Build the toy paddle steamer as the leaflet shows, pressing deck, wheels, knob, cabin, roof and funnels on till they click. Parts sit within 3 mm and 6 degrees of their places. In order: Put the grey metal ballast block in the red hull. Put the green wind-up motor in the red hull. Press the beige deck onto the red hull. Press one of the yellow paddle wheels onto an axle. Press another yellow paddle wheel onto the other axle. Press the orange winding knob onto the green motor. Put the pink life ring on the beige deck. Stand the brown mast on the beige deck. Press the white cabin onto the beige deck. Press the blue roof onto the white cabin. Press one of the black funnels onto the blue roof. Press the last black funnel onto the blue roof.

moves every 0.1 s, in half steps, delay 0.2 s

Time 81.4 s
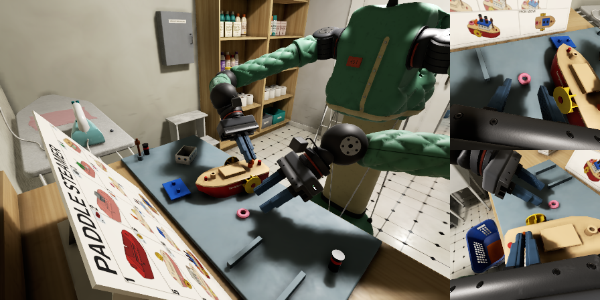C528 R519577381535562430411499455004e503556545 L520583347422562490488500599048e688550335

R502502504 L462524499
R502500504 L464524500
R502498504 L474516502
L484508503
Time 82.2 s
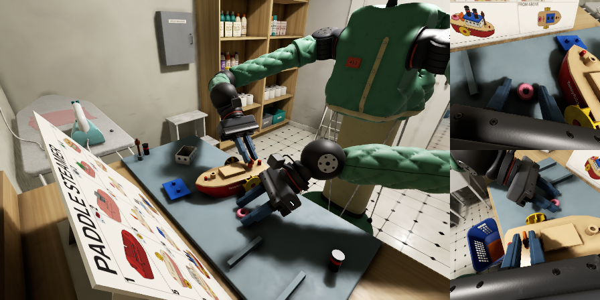C528 R519577381536563431411500455014e502555545 L510591345423563491488499599048e679554338

hold
hold
hold
hold
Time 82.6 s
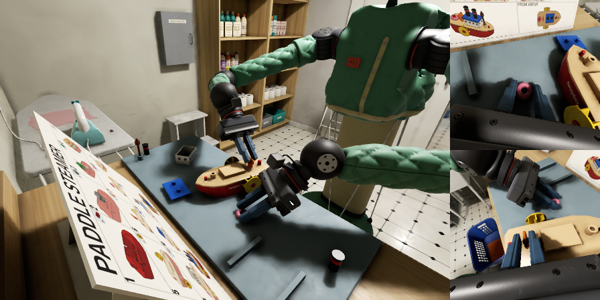C528 R519577381535563431411500455014e502555545 L510591345422563491488499599028e679554338

L502498504500500500494
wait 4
R495478513 L499476503e482488500
R487458524500504500510 L500452504e483478497
R462454536501512502500 L504428513500498500500e487476495
R438464542503520501500 L511418526e487476495
R417478545504524498500 L518424549499498498500e489482496
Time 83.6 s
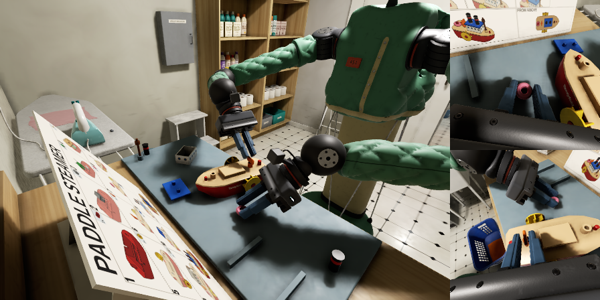C528 R517572384534563430410500457024e500551550 L510585346423563491488499599028e679549336

R405490547504528498500 L525438568e490486498
R401502544502528499500 L530462583500498500500
R402504541502528499500 L532480591500496500500
R399508545503530496500 L534494597
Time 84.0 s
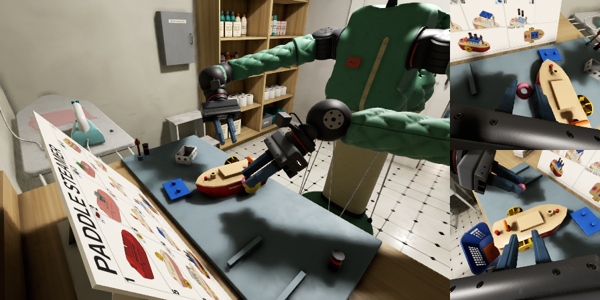C528 R498568393520565427403502475024e499547560 L514570357423563490486500599028e680546335

R403506543503530496500 L532500593500498500500e487520509
R403506543502528499500 L529508582e487520509
R403504543502528499500 L525518570500498500500e485524510
R403506543504530498500 L517528543
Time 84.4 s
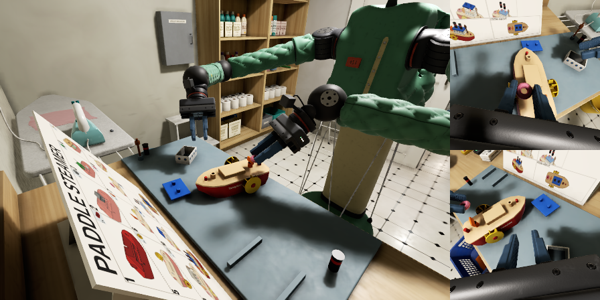C528 R476570402506566425400504496024e498545568 L521570377423563488484500599028e679549336

R402506541504530498500e498490505 L509530518
R406506540502528499500 L504518505
R404508540502528499500
R414510533501526497500
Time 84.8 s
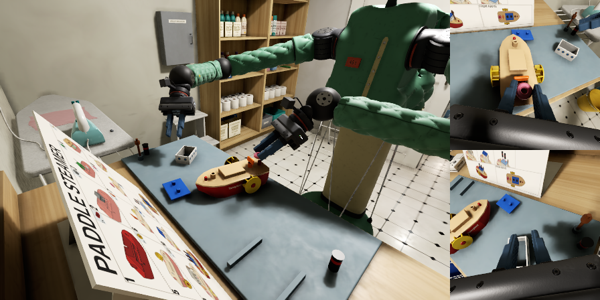C528 R457572410492568427401506516024e498543572 L523575385423563487483500599028e679553337

R429510524501522497500
R450514507502516499500
R470516493501512502500
R488510493
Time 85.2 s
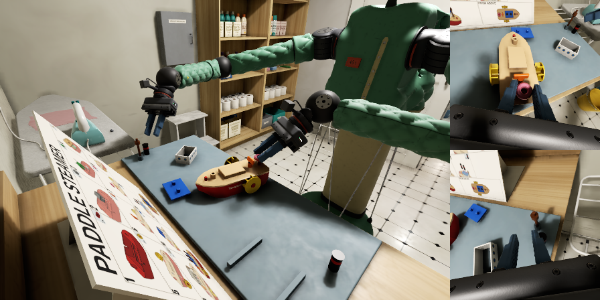C528 R436575418479569430407508535024e498542572 L524576385423563487483500599028e679553338

R499500498
R504496500500500500500
hold
R503496501
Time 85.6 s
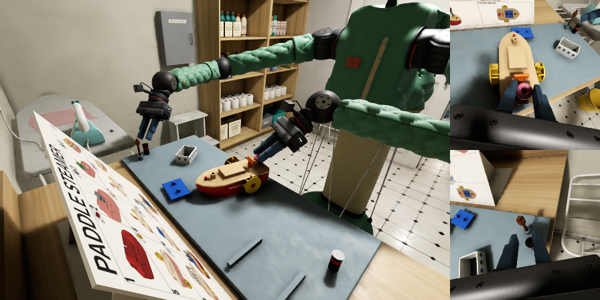C528 R433578416476569431408507539024e498543571 L524576385423563487483500599028e679553338

L504500500
L507502501
L507504501
L504506500
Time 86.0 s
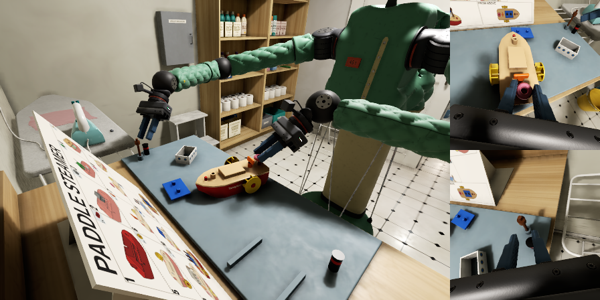C528 R433578417476569431408507539024e498543570 L524576385423563487483500599028e679554338

L503508501
L503508501
L503508501
L503510501
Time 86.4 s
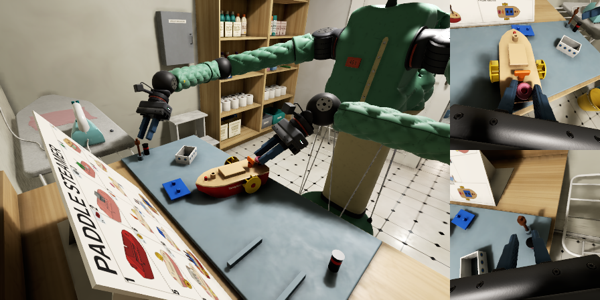C528 R433578416476569431408507539024e498543570 L524578385423563487483500599028e680555338

L503510501
hold
hold
R498508487500500504500 L503498501500500500510
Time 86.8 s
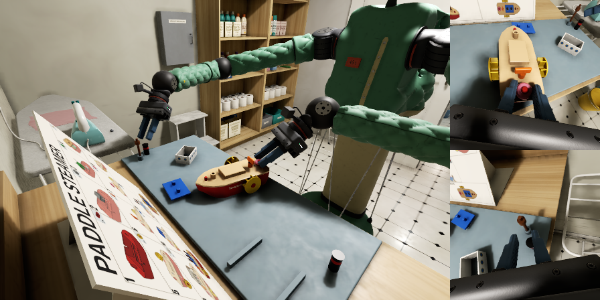C528 R433578416476569431408507539024e498543570 L524581385423563487483500599028e680556338

R494520474500500509500
R492528466499500512500
R489526468498500510500
R491522473498500505500
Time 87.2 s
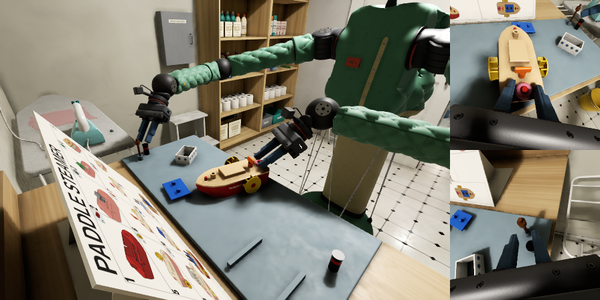C528 R432580414474568431408504539024e498544568 L524581385423563487483500599038e680556338

R493514481
R498504492
hold
R503496501
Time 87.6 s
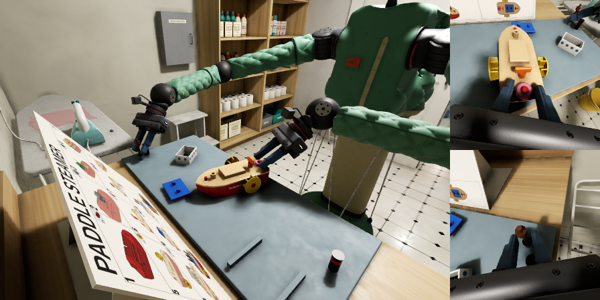C528 R429586407472566431408501539024e499547561 L524581385423563487483500599038e680556338

R501496502501500502475
hold
hold
hold
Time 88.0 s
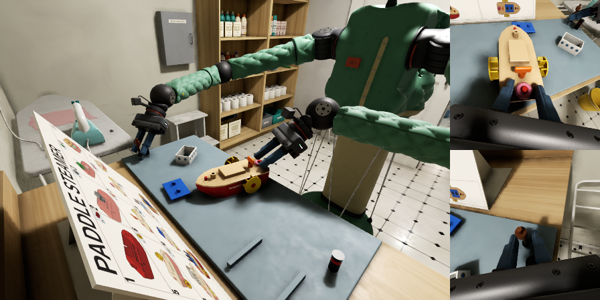C528 R429586407471566431408500539020e499547561 L524581385423563487483500599038e680556338

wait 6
R504494500
hold
hold
hold
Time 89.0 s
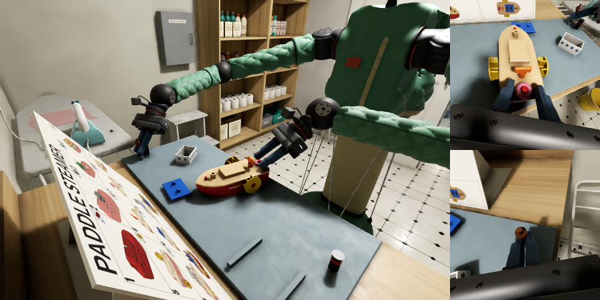C528 R429586407471566431408500539005e499547561 L524581385423563487483500599038e680556338

R503474501 L512480501
R508452498 L525462497500498500500
R531442485 L540460469500496500500e531474487
R556448468 L549474440500494500500e548472485
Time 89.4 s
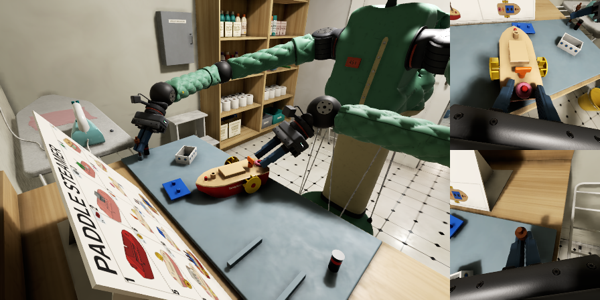C528 R429581407471566431408500539005e498545561 L527577385423563487483500599038e682554337

R573460453500498500500e498490461 L550488420500492500500e560478486
R584474445e500496455 L549498409500492500497
R586482444500498500500e502504450 L548504407500492500500
R589484445500496500500e504508449 L548506407500492500500
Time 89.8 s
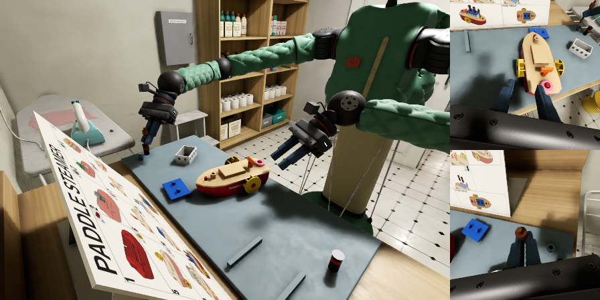C528 R444573398472566430407500538005e497542558 L537574369424563483478500597035e697548334

R588484448e505506451 L545506411499492498500
R586484449 L545504411499492498500
R586484449499498498500 L544504412500492500500
R590486447 L546506408500492500500
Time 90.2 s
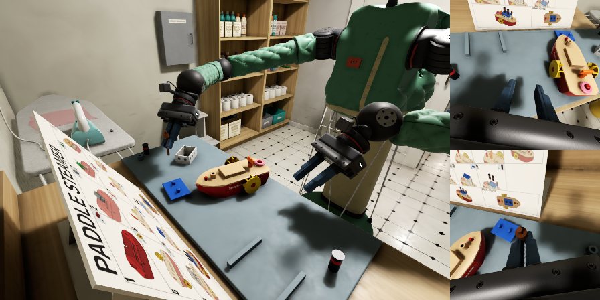C528 R461570387473566430407500537005e498542552 L546576351426563479473500596035e708545333

R586486449500498500500 L544508412500492500500e534486501
R586488449 L541508411499492498500e531484500
R576492456500498500500 L533508422499492498500e516492501
R564498462 L523510433500494500500
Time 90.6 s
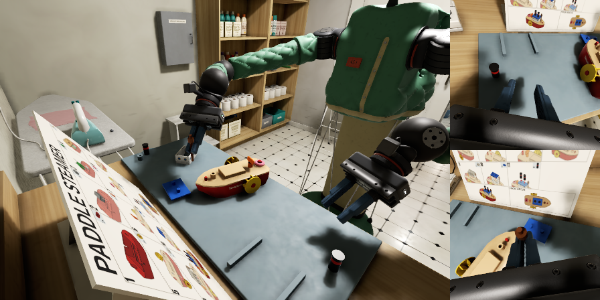C528 R482567374474566430406500535005e500543539 L557579328428564474466500594035e723540333

R544508476500498500500 L507514450500496500500
R523518489 L493514472500496500500
R508512498 L491508491
R504502503
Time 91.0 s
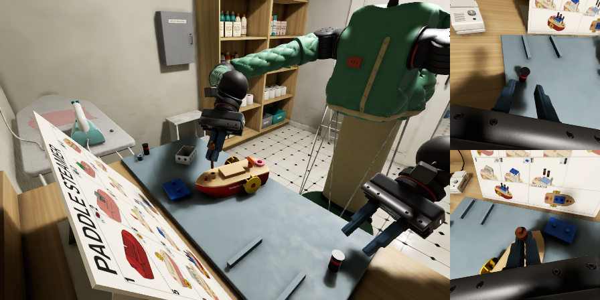C528 R492570367475566430406500534005e501545533 L559582316429564472463499593035e725540334

hold
hold
hold
hold
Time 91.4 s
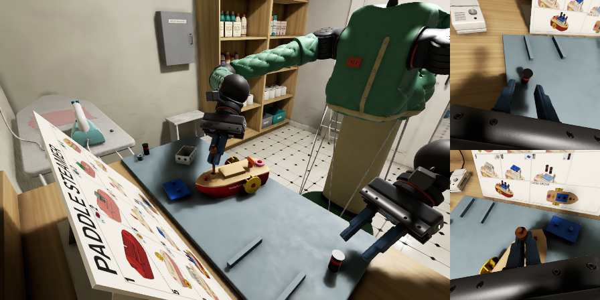C528 R493570367475566429406500534005e502546532 L559583315429564471462500593035e725540334

R497498504
L498496505
R498496505
R500496504
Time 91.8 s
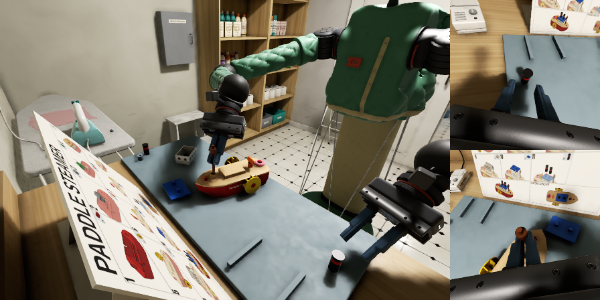C528 R492571367475566430406500534005e502546532 L559583315429564471462500593035e725540334

hold
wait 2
R502500504498500501500
R500502504
R500506504
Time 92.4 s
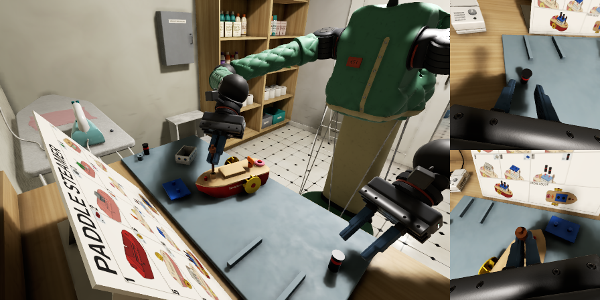C528 R492571367475566429406500534005e502546533 L558583316429564471462500593035e724541334

R499508503
R501510502e503502487
R502508504e503502487
R502506504
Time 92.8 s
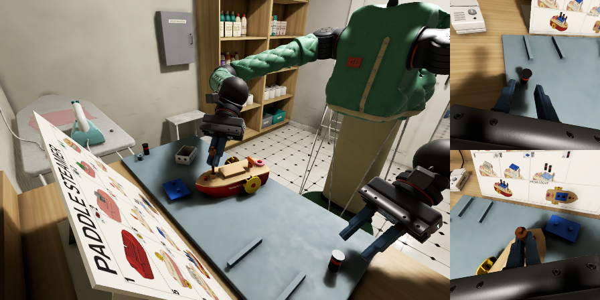C528 R492572367474566429406500534005e502547533 L558583316429564471462500593035e724541334

R502506504
R502506504
hold
R501500502
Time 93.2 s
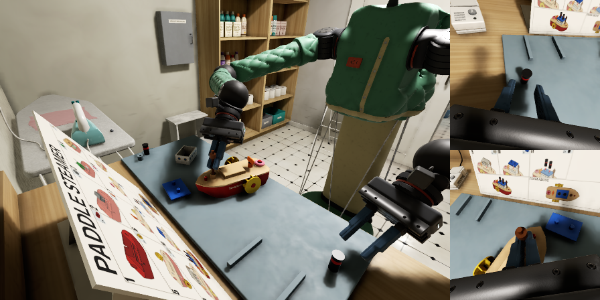C528 R492575367474566429406500534005e502547533 L558583316429564471462500593035e724541334

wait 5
R502498504
hold
hold
R502498504500500500520
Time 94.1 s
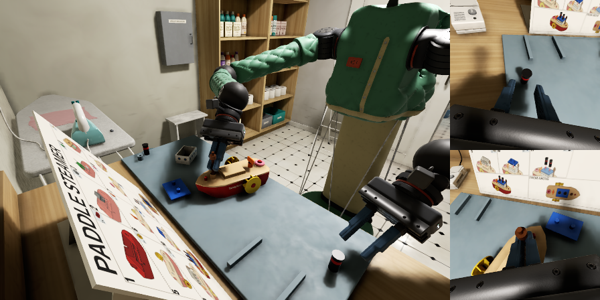C528 R492575367474566429406500534005e502548533 L558583316429564471462500593035e724541334

hold
hold
hold
hold
hold
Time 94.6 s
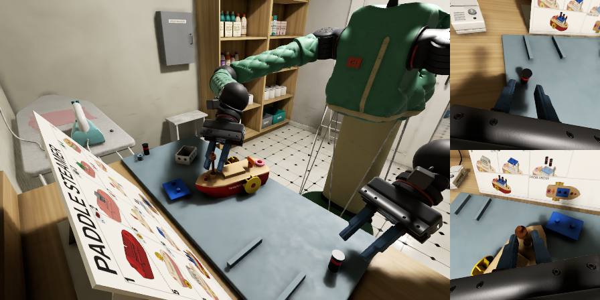C528 R492576367474566429406500534025e502548533 L558583316429564471462500593035e724541334

hold
hold
R503490505
R504474513
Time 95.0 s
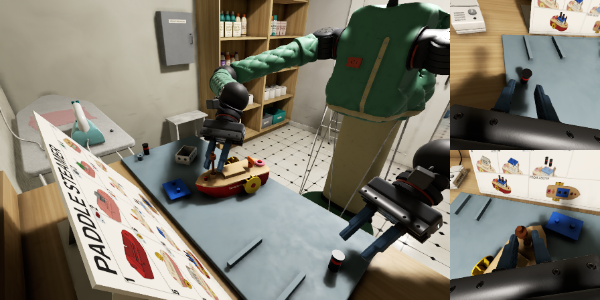C528 R492576367474566429406500534025e502548533 L558583316429564471462500593035e724541334

R506456526500500500540
R506442539500500500540
R500444554500498500533
R482472573498496501500
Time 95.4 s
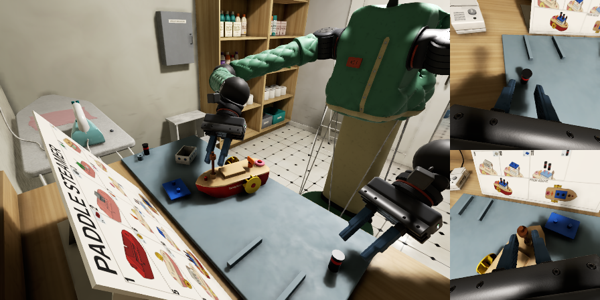C528 R493569371474566429406500534044e500545538 L558583316429564471462500593035e724541334

R469502587498494501500e491500578
R460518591499494498500e494502583
R460520586499494498500e499506579
R462526586498494501500e502508577
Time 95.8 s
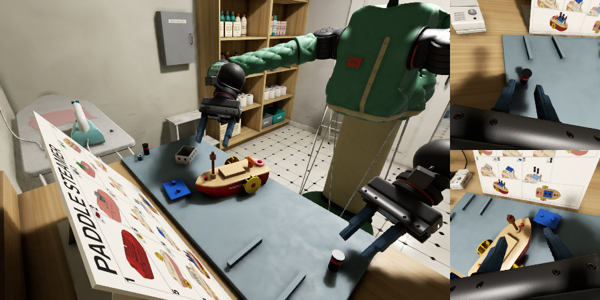C528 R489565387476565428405500531066e498543556 L558583316429564471462500593035e724541334

R460526586498494501500 L501496502
R458528587
R458528583498496501500
R463528569498494501500
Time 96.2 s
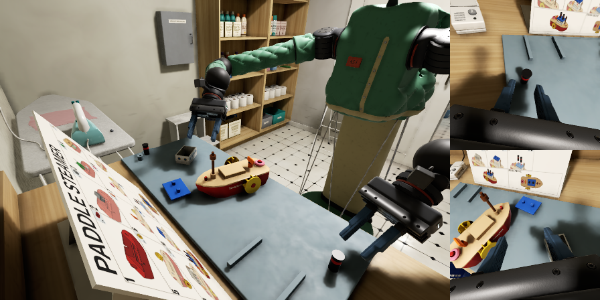C528 R480571406479564426404500527066e499544575 L558583316429564471462500593035e724541334

R467528552
R475528526500498500500e502504508
R485522505500498500500
R493508499
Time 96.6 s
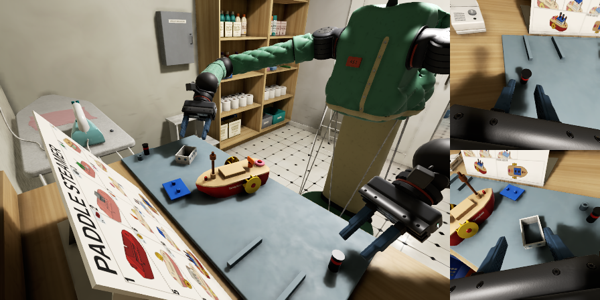C528 R472577418481563425403500524066e500545585 L558582316429564471462500593035e724541334

R501502502
hold
hold
R499508489
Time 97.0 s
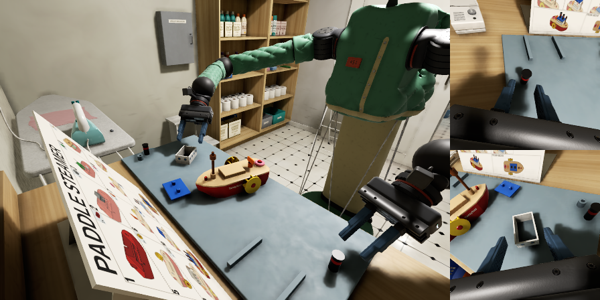C528 R470581419482564425403500524066e500545585 L558583316429564471462500593035e724541334

R495520476
R493526468
R493524468
R495520476
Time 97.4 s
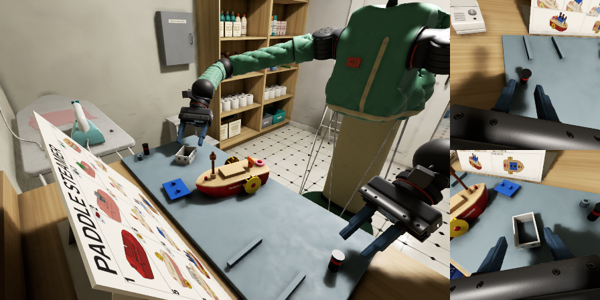C528 R470583416482564425403500524066e500546582 L558582316429564471462500593035e724541334

R497514481
hold
R500498500
R501498502500500500460
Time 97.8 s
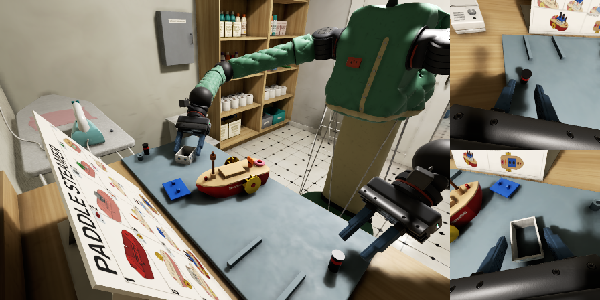C528 R468589409482564425403500524066e500549576 L558583316429564471462500593035e724541334

R501498502500500500460
R501498502498500501460
R502496504498500501460
R502496504499500498490
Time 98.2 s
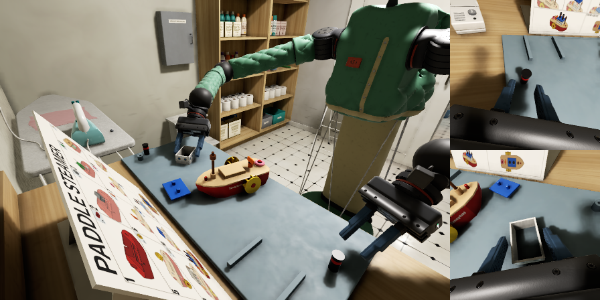C528 R468589409482564425403500524047e500549576 L558583316429564471462500593035e724541334

R501498502499500498490
R501498502500500500490
hold
hold
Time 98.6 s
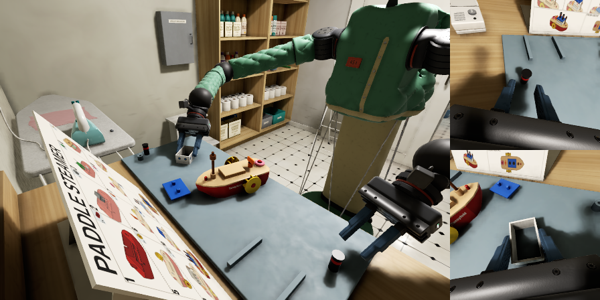C528 R468589409482563425403500524047e500549576 L558583316429564471462500593035e724541334

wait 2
R500472504
R500444504500502500500
R499418503500508500500e491470487
R499402503500514500500e489464483
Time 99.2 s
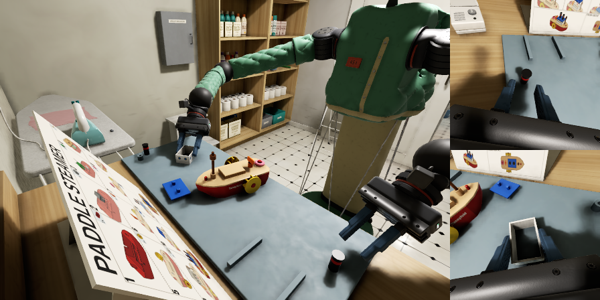C528 R468585409482563425403500524047e500547576 L558583316429564471462500593035e724541334

R499394503500522500500e489466478
R502390499500528500500e489468470
R512394488500528500500e490468456
R528400475500528500500
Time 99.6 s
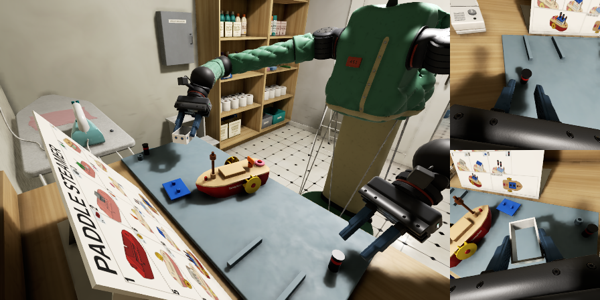C528 R468567409474563427406500534047e498541575 L558583316429564471462500593035e724541334

R544420458500528500500
R558438445500528500500
R567464436500530500500
R572482433501530502500e507496383
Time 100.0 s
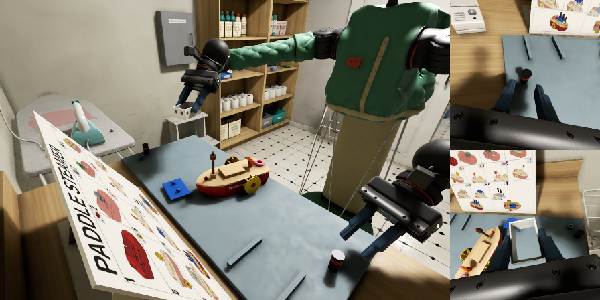C528 R475545402458564435416501555047e496534559 L558583316429564471462500593035e724541334

R575498434501528502500e513500382
R575506434500528500500e521508379
R570526439500528500500e528522384
R562546445500528500500e533528390
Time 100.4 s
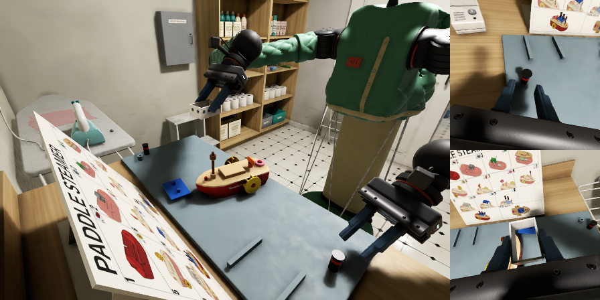C528 R491543387444564447431500572047e498533535 L558583316429564471462500593035e724541334

R548570461500528500500
R531588476500526500500
R514588493500520500500e524540457
R505580502498514501500e510506475
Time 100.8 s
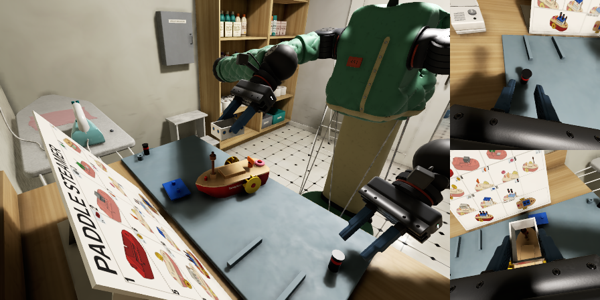C528 R503556375434564460448500585047e505541517 L558583316429564471462500593035e724541334

R501564506e505500487
R500542504500502500500
R501520502
hold
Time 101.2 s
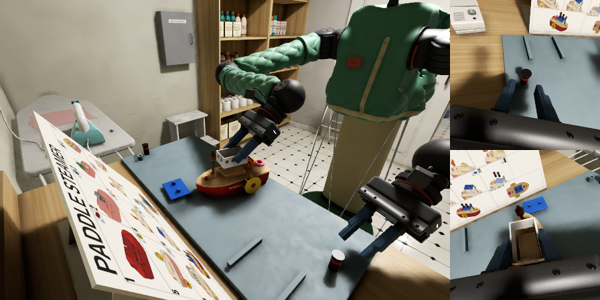C528 R504572375431563465456500590047e506542515 L558583316429564471462500593035e724541334

hold
R502498504
hold
hold
hold
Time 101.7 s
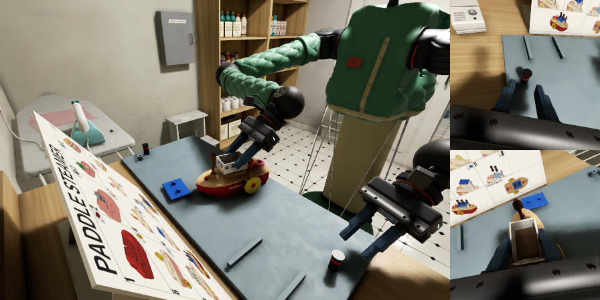C528 R504574375431563466456500590047e506543515 L558583316429564471462500593035e724541334

R500494504
hold
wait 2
R501500502
R503502501502498499500
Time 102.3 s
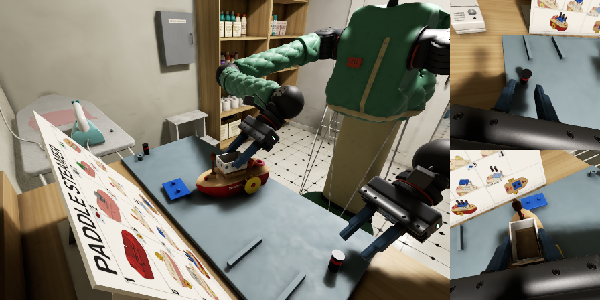C528 R504574375431563466456500590047e506543515 L558583316429564471462500593035e724541334

R503506501
R501506502
R501508502
R502508504
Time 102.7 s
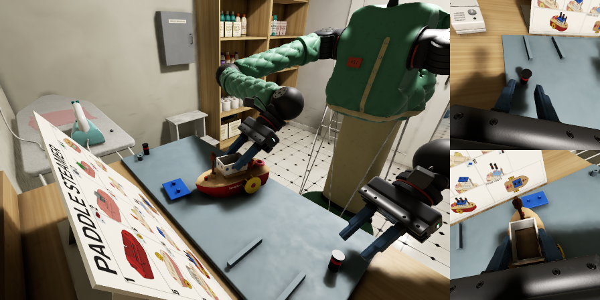C528 R504576374431564466455499589047e506543515 L558583316429564471462500593035e724541334

R500510504
R499506503
R501502502
hold
